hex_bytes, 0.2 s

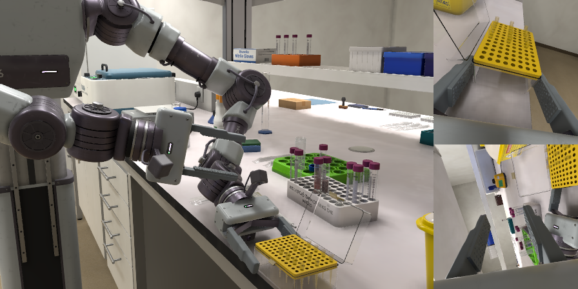R 33 179 672, 96 22 16, -21 97 -12, 52. L 101 352 667, 43 31 -85, -89 0 -45, 89. Camera 1269, 0 23 97, 100 1 0

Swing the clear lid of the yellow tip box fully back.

80080080080080080081380180479C80080080023B
